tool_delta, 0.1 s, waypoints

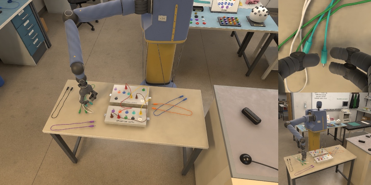R -415 1219 933, 3 100 -2, 67 0 74, 16, tips 0 -20 159, 15 18 160, -15 19 160. Base. Camera 1249, 0 77 64, 100 0 0

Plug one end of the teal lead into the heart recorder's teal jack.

R500499515500505499500t500499501i500500500m500500500 B500500499
